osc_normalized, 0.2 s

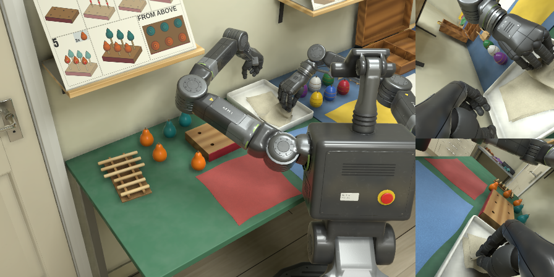R 515 140 53, -8 11 -99, -59 80 14, 0, tips 14 40 125, 21 49 125, 6 49 126, -12 47 122, -27 49 109. L 609 291 143, 20 15 -97, -59 81 0, 25, tips 15 -27 125, 21 -67 126, 4 -66 125, -12 -67 121, -28 -69 109. Base. Camera -971 414 1083, 78 2 -62, 2 -100 0

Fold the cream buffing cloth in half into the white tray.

[0.011, -0.043, -0.037, 0.021, 0.014, -0.001, 1.00, 0.000, 0.000, 0.000, 0.000, 0.000, 0.000, 0.000, 0.000, 0.000, 0.000, 0.000, 0.000, 0.000, 0.000, 0.000, 0.000, 0.000, 0.000, 0.000, 0.000, 0.000, 0.48, 0.000, 0.000, 0.000, 0.000, 0.000, 0.000, 0.000, 0.000, 0.000, 0.000, 0.000, 0.000, 0.000, 0.000, 0.000, 0.000, 0.000, 0.000]
